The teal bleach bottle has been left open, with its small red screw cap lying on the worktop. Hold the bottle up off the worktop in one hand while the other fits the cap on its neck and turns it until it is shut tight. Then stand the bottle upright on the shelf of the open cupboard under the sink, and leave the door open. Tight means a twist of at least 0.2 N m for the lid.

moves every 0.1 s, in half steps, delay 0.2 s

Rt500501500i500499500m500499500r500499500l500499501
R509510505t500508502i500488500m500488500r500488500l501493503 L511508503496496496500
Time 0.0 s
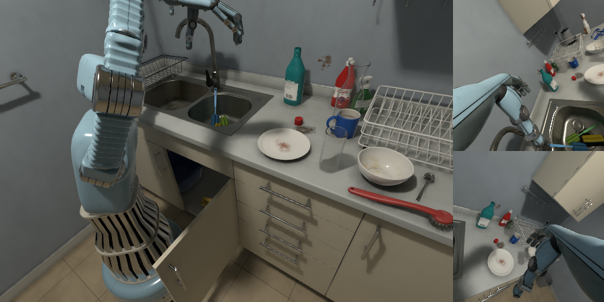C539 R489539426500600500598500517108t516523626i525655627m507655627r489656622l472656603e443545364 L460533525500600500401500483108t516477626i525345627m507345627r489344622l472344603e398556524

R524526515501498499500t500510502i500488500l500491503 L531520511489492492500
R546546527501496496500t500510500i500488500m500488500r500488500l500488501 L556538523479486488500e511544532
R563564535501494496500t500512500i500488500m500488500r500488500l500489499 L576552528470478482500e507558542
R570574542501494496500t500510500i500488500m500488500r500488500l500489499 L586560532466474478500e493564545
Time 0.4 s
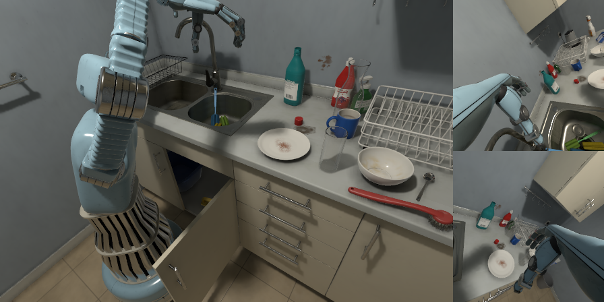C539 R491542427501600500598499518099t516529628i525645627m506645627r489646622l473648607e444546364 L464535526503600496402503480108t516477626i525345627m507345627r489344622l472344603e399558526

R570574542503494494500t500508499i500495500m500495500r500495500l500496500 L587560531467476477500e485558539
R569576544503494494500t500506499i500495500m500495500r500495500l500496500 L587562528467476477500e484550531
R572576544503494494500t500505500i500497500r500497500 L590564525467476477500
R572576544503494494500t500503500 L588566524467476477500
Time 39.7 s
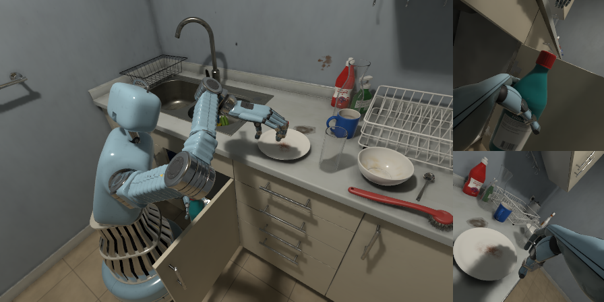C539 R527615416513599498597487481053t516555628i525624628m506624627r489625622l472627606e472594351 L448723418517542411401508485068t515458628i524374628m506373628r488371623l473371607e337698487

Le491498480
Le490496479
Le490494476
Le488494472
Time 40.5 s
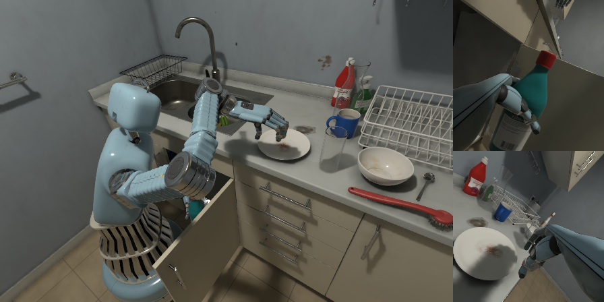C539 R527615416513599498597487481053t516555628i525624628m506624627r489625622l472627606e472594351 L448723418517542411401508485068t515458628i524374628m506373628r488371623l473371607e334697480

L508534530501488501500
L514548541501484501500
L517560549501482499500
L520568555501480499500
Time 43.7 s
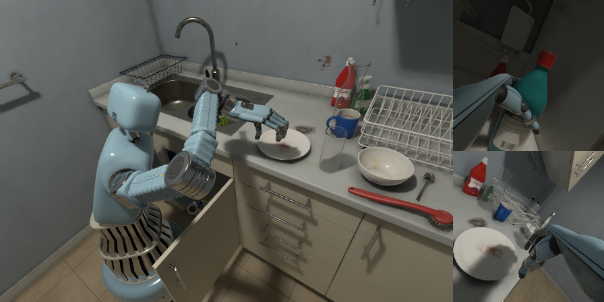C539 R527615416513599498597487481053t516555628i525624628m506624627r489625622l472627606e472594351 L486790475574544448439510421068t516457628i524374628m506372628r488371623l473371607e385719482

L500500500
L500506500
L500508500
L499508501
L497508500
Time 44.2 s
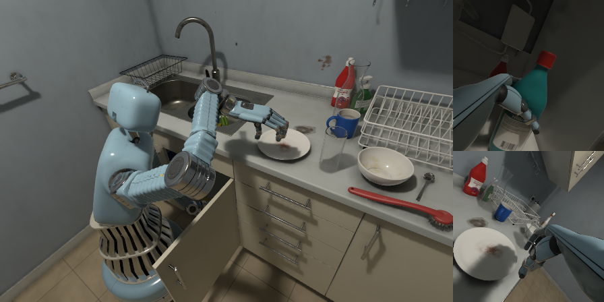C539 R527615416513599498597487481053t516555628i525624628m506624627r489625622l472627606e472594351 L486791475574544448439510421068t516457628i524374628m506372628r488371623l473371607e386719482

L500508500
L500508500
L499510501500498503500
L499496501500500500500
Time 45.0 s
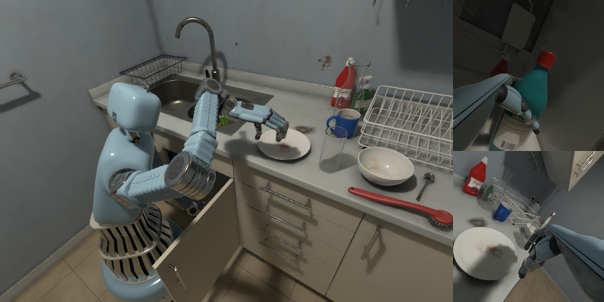C539 R527615416513599498597487481053t516555628i525624628m506624627r489625622l472627606e472594351 L486793475574544449439510421068t516457628i525374628m506372628r488371623l473371607e389720481

hold
L500500500t500489500i499511499m500506499r501502500
L500500500499500501500t500496501i500504500m500502500r500501500l500501500
Lt500501500i500499500m500499500r500499500l500499500
Lt500503500i500497500m500497500r500497500l500498500
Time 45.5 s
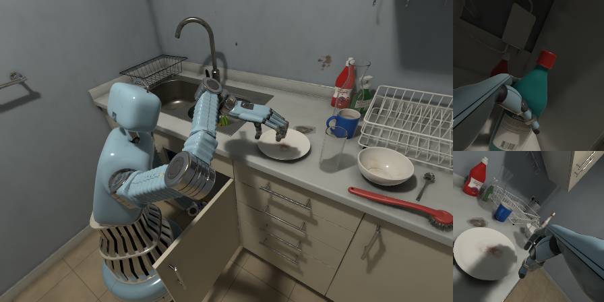C539 R527615416513599498597487481053t516555628i525624628m506624627r489625622l472627606e472594351 L486793475574543449439510421068t516457628i524374628m506372628r488371623l473371607e389720481

Lt500504499i500496500m500495500r500495500l500495500
Lt500509501i500481500m500483499r500487499l500484501
Lt500516498i500480499m500484499r500486499l501487501
Lt500513497i500488499m500490499
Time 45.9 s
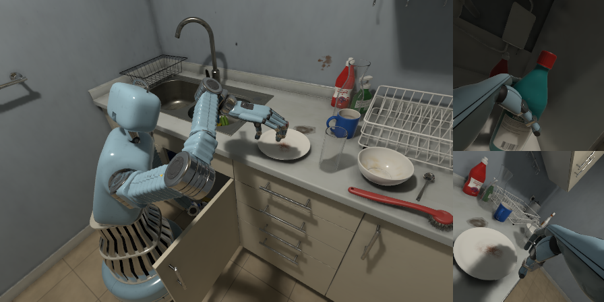C539 R527615416513599498597487481053t516555628i525624628m506624627r489625622l472627606e472594351 L486793475574544448439509421076t516462627i525370628m506369628r489367623l473368607e389720481

L497498500t500502499i500499499l500496498
L489492506t500494502
L479484513
L465470525
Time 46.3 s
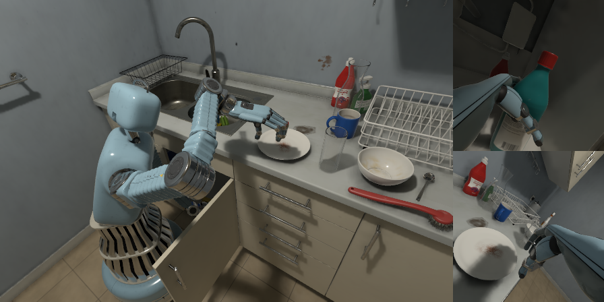C539 R527615416513599498597487481053t516555628i525624628m506624627r489625622l472627606e472594351 L486793475574544448439509421105t516475626i525353628m506354628r488354623l473354608e388720481

L454454531
L458436524
L469422509501500499500
L477416500
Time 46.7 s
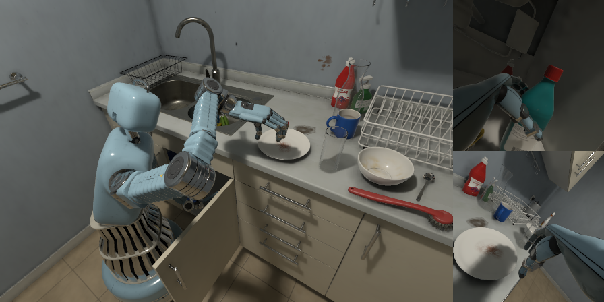C539 R527615416513599498597487481053t516555628i525624628m506624627r489625622l472627606e472594351 L480788479574544449439509421098t516469628i525354628m506354628r488353622l473351606e375717486

L482416499
L483416498
L483416498e443474476
L483416498e447474471
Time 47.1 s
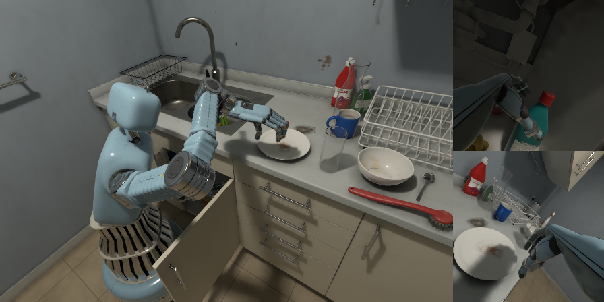C539 R527615416513599498597487481053t516555628i525624628m506624627r489625622l472627606e472594351 L473769481573545449439509421098t516469628i525354628m506354628r488353622l473351606e357711485

L483418498e453474477
L487432499e466478492
L492450500e479484505
L496468499e487490505
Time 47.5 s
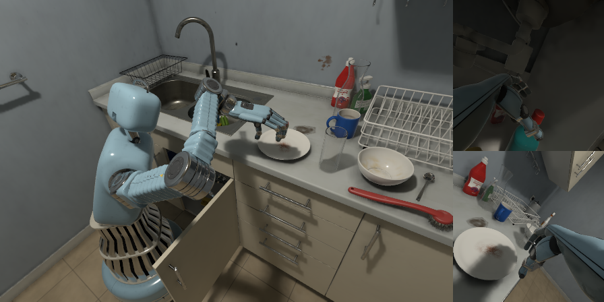C539 R527615415513599498597487481053t516555628i525624628m506624627r489625622l472627606e472594351 L469750481573545449439509421098t516469628i525354628m506354628r488353622l473351606e344705478

L497482497
L499492499
hold
hold
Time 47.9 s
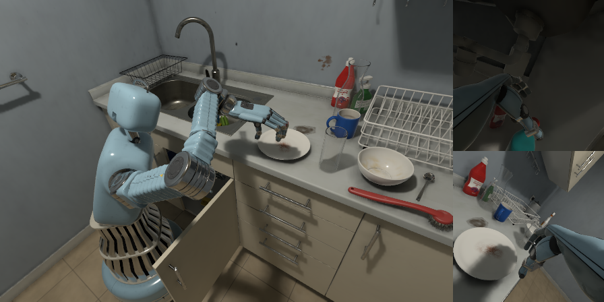C539 R527615416513599498597487481053t516555628i525624628m506624627r489625622l472627606e472594351 L467743481574544449439509421098t516469628i525354628m506354628r489353622l473351606e341703478

hold
hold
hold
hold
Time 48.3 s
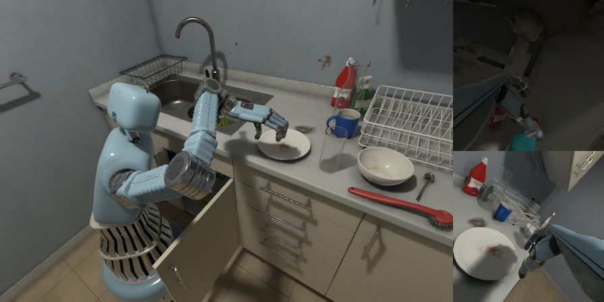C539 R527615416513599498597487481053t516555628i525624628m506624627r489625622l472627606e472594351 L467742481574544449439509421098t516469628i525354628m506354628r489353622l473351606e341703478

hold
hold
hold
hold
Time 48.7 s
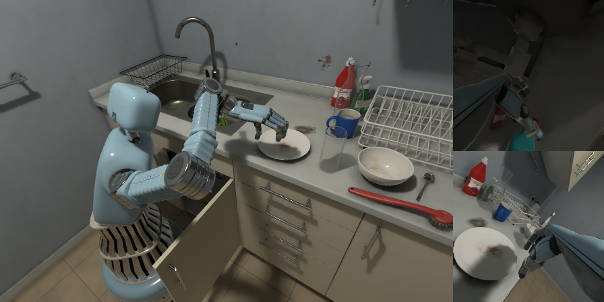C539 R527615416513599498597487481053t516555628i525624628m506624627r489625622l472627606e472594351 L467742480574544449439510421098t516469628i525354628m506354628r489353622l473351606e341703478

hold
hold
hold
hold
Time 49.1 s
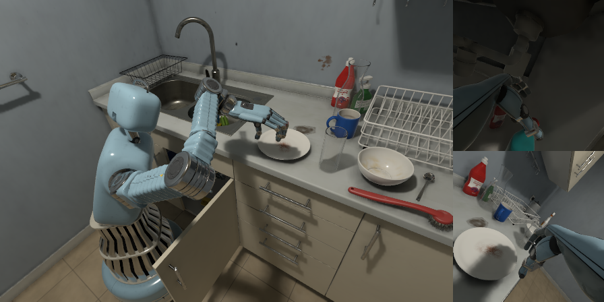C539 R527615416513599498597487481053t516555628i525624628m506624627r489625622l472627606e472594351 L467742481574544449439510421098t516469628i525354628m506354628r489353622l473351606e341703478

done
